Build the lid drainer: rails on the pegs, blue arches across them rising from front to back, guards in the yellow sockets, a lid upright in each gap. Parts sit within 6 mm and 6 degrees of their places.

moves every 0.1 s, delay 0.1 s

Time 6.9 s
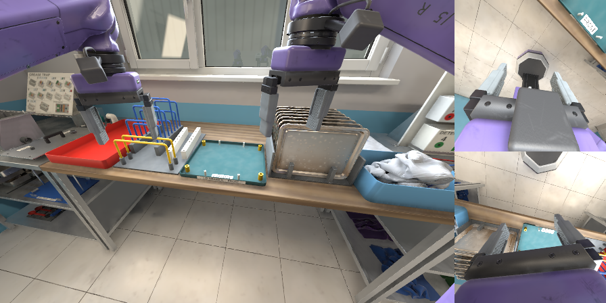C531 R533532318500600500403500475094e588521272 L447541327500600500597500525094e436520251 E485531

hold
R500499500 L500499500
R500496500e500496500 L500496500e500496500
R500492500e500492500 L500492500e500492500
R500487500e501487500 L500487500e500486500
R500482500e501482500 L500482500e500482500
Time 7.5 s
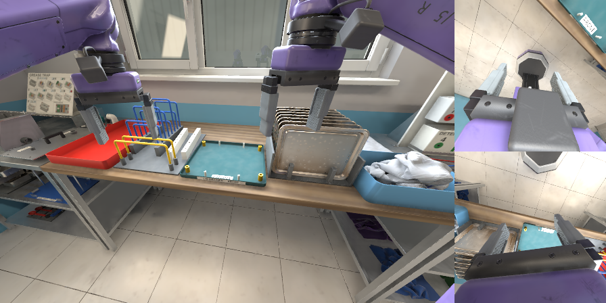C531 R533532318500600500403500475094e588521271 L447541327500600500597500525094e437520251 E485531

R500477500e501478500 L500477500e500477500
R500473500e499473500 L500473500e500474500
R500469500e497470498 L500469500e501473501
R500466499e495468496 L500466499e501473503
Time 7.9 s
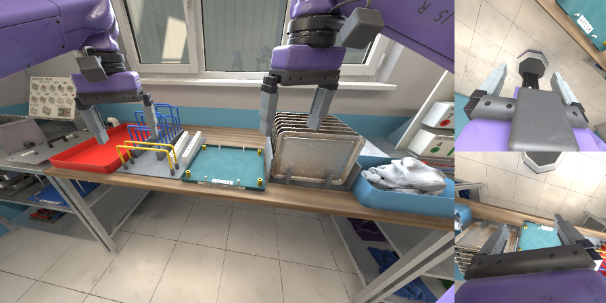C531 R533532318500600500403500475094e587520271 L447541327500600500597500525094e437520251 E485531

R500466499e495469496 L500466500e501473503
R500469499e498470498 L500469500e501472502
R500471500e500471500 L500471500e500471500
R500472500e501472501 L500472500e500471499
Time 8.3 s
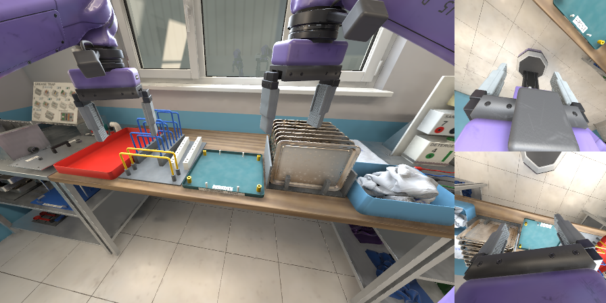C531 R533530318500600500403500475094e586520270 L447540327500600500597500525094e437520252 E485531

R500471500e500472500 L500471500e500471500
R500471500e499471500 L500471500e500472500
R500472500e500472500 L500472500e500472500
R500471500e499472499 L500471500e500472500
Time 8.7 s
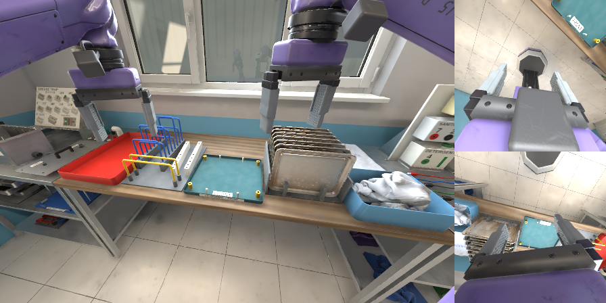C531 R533530318500600500403500475094e586520270 L447539327500600500597500525094e437520252 E485531

R500472500e500472500 L500472500e500472500
R500472500e500472500 L500472500e500472500
R500473500e501473501 L500473500e500472499
R500472500e500472500 L500472500e500472500
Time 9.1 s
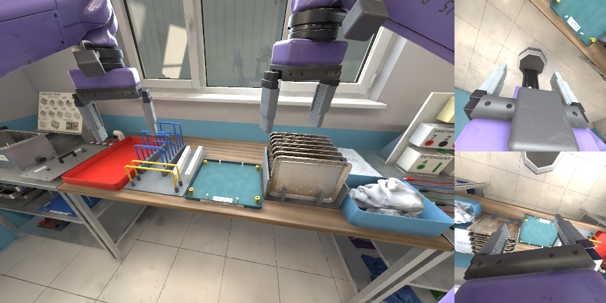C531 R533530318500600500403500475094e586520270 L447539327500600500597500525094e437520252 E485531

R500472500e500472500 L500472500e500472500
R500472500e500472500 L500472500e500472500
R500473500e501473501 L500473500e500471499
R500472500e500472500 L500472500e500471500
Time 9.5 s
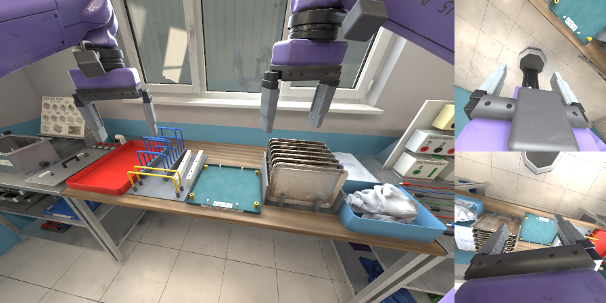C531 R533531318500600500403500475094e586521270 L447540327500600500597500525094e437521252 E485531

R500472500e501472501 L500472500e500471499
R500471499e500471500 L500471500e500471500
R500470499e500471500 L500470499e500471500
R500470499e499471499 L500470499e500471500
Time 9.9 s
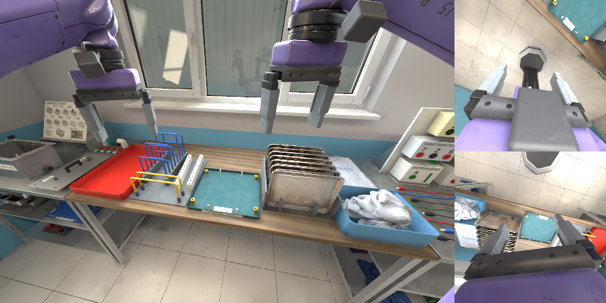C531 R533531318500600500403500475094e586520270 L447540327500600500597500525094e437520252 E485531

R500471500e499471499 L500470500e500472500
R500472500e500472500 L500471500e500472500
R500472500e501472501 L500473500e500472500
R500472500e500472501 L500473500e500472500
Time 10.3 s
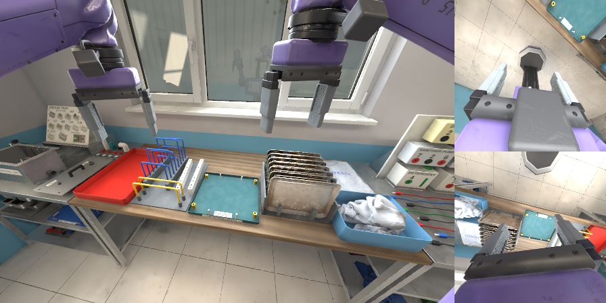C531 R533530318500600500403500475094e586521270 L447539327500600500597500525094e437521252 E485531

R500472500e500472500 L500472500e500472500
R500473500e501472500 L500472500e500472499
R500472500e500472500 L500472500e500472500
R500472500e500472500 L500472500e500472500
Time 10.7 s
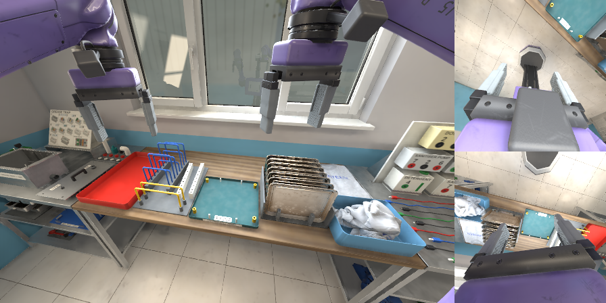C531 R533531318500600500403500475094e586520270 L447540327500600500597500525094e437520252 E485531

R500472500e501472501 L500473500e499471499
R500475500e503474503 L500475500e499470497
R500479500e506477505 L500479500e498470496
R500484500e505482504 L500483500e498477497
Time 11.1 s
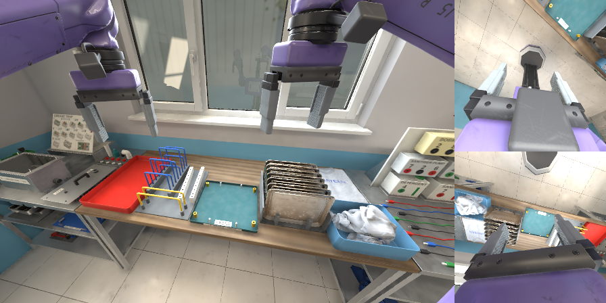C531 R533531318500600500403500475094e587520271 L447541327500600500597500525094e437520252 E485531

R500489500e503487502 L500488500e499485498
R500493500e500493500
hold
hold
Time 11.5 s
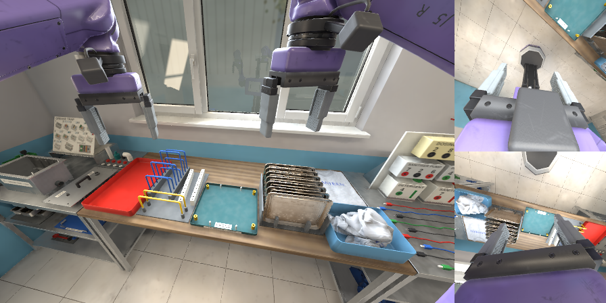C531 R533532318500600500403500475094e588521272 L447541328500600500597500525094e436520251 E485531

hold
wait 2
B500500501
B500500502
B502500502
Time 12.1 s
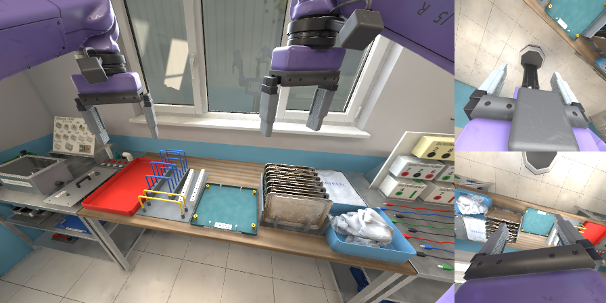C531 R533532318500600500403500475094e588521272 L447541328500600500597500525094e436520251 E485531

B508500501
B518500500
R499501503 B529500499
B540500499
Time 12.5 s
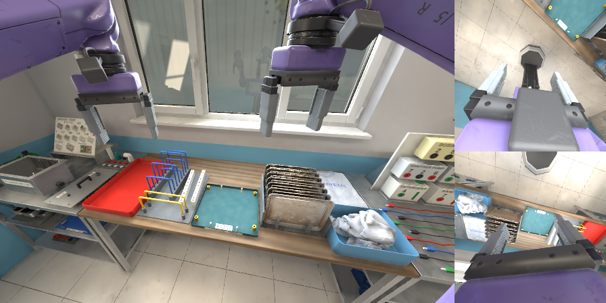C531 R533532318500600501403500475094e587521275 L447541328500600501597500525094e436520255 E485531

B548500499
B556500500
B561500500
B566500499
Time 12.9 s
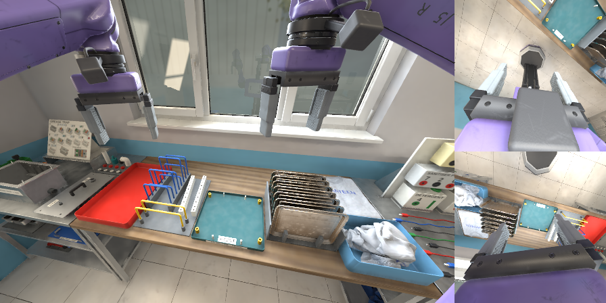C531 R533532318500600500403500475094e587521275 L447541328500600500597500525094e436520255 E485531

B569500499
B571500499
B571500500
B569500499
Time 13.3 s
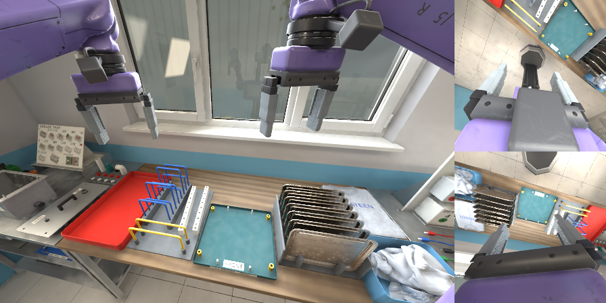C531 R533532318500600500403500475094e587521275 L447541328500600500597500525094e436520255 E485531

B565500499
L500499497 B559500499
B553500500
B545500500
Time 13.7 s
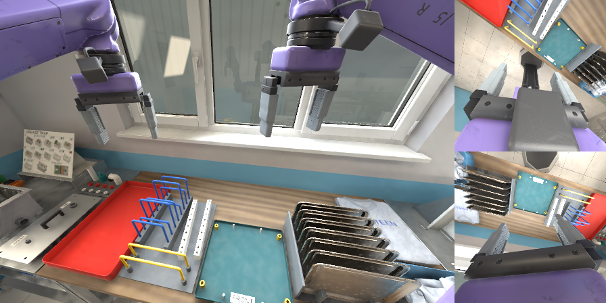C531 R533532318500600500403500475094e587521273 L447542327500600500597500525094e436520253 E485531

B536500500
B526500500
B516500500
B506500498
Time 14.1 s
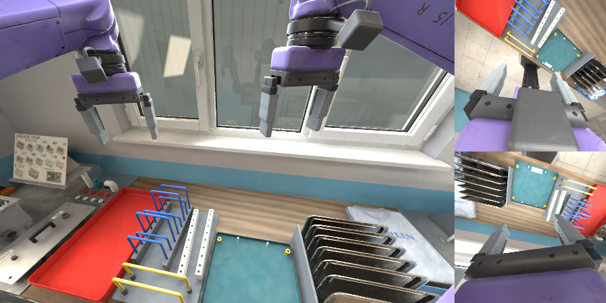C531 R533532318500600500403500475094e588520271 L447542327500600500597500525094e437520250 E485531

B500500489
B499500474
L502499498 B500500457
R503500502 L503500502 B500500443
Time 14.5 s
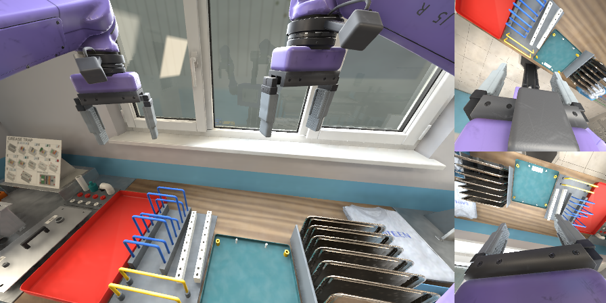C531 R533532318500600500403500475094e589521271 L447541327500600500597500525094e438520253 E485531

R503501503 L503501504 B500500433
L503500502 B500500428
L502499499 B500500427
R501499497 B500500431
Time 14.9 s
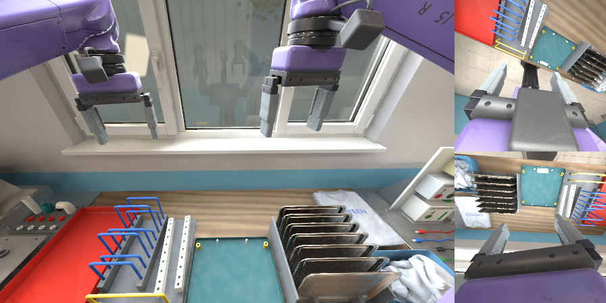C531 R533532317500600500403500475094e589521268 L448541327500600500597500525094e438520252 E485531

B500500439
B500500450
B500500465
R497500501 B500500481
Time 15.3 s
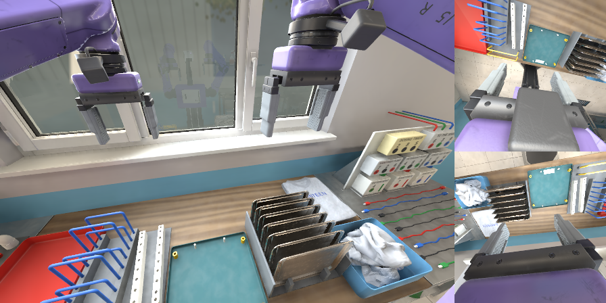C531 R533532318499600500403499475094e588521271 L448541328500600500597500525094e437520252 E485531

L497500499
hold
hold
hold
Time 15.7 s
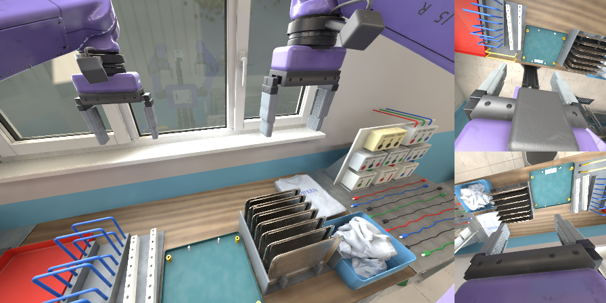C531 R533532318500600500403500475094e588521271 L448541327500600500597500525094e437520251 E485531

hold
hold
R500500500
hold
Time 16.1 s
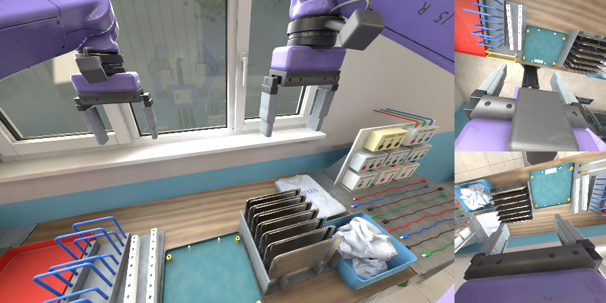C531 R533532318500600500403500475094e588521271 L447541327500600500597500525094e436520251 E485531

hold
hold
hold
hold
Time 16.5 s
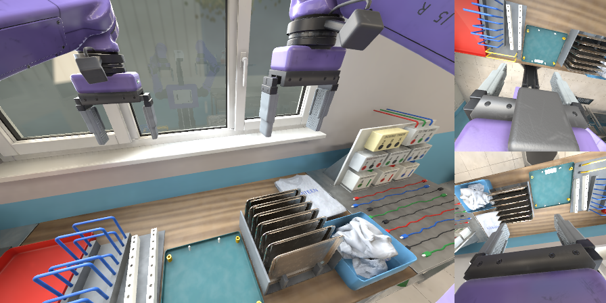C531 R533532318500600500403500475094e588521271 L447541327500600500597500525094e437520251 E485531

E502503
E516522
E538551
E560580
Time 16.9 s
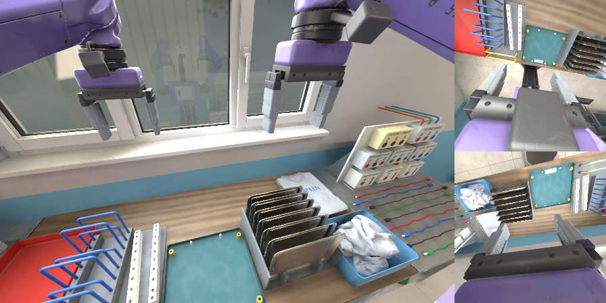C535 R537531316500600500402500481094e590519267 L453540330500600500598500520094e438518255 E488535

E570594
E564586
E543558
hold
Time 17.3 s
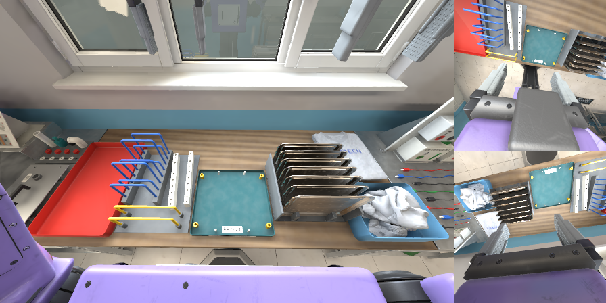C556 R559523307500600500400500507094e597511246 L481532343500600500600500494094e447511274 E503556

hold
hold
hold
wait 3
R501501501
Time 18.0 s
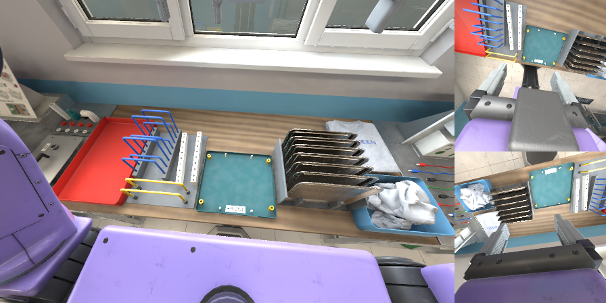C558 R561522306500600500400500509094e598511244 L484531344500600500600500491094e449510276 E505558

R502504503500498500500
R505508506499497501500e504503502
R508514510498495502500e506504503
R512520514498493502500e508506504
R515526518498490503500e512508506
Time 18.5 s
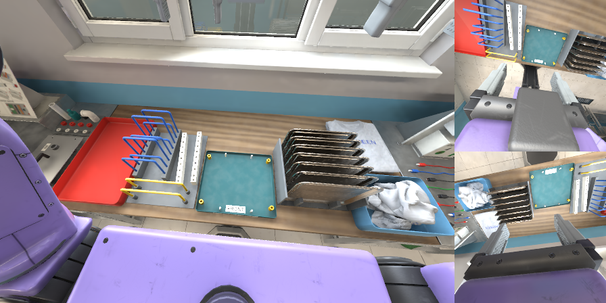C558 R563525308498600499400499506094e599512245 L485531344500600500600500491094e449510276 E505558

R519532523499487503500e514511508
R522538527500485504500e516513509
R525544531502482503500e518515509
R527550534503480503500e520517509
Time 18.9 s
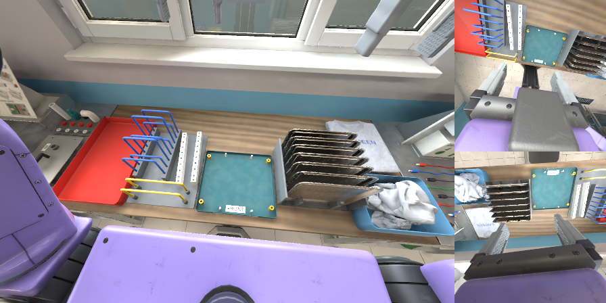C558 R569535315495600497400495492094e604516248 L484531344500600500600500491094e449510276 E505558

R530556537505477502500e521519509
R532561538507475501500e521521509
R535565539509472499500e522522507
R536568538510469497500e521523507
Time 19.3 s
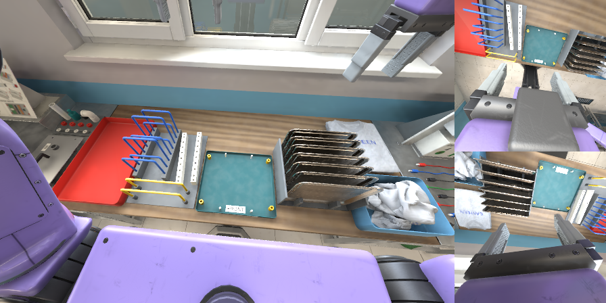C558 R578553327493600501406494468094e611522251 L484531344500600500600500491094e449510276 E505558

R537569536511467496500e521524506
R536569534512465494500e520524504
R535568531512464492500e519524503
R533565527512463490500e518524502
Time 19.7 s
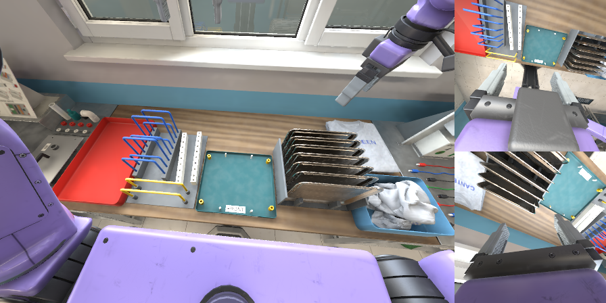C558 R590575339496599510423503436094e617529253 L484531344500600500600500491094e448510276 E505558

R530561523512463489500e517523500
R526556519511464489500e515521499
R522550515510467490500e513519499
R518544512508470490500e511517499
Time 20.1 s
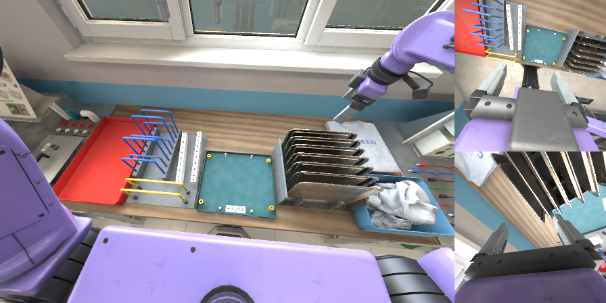C558 R600595346501598521455519413094e622536253 L485531344500600500600500491094e448510276 E505558

R514536509507474491500e509514499
R510529507506479492500e507512499
R507521505504484494500e506509499
R504514503503490496500e504506499
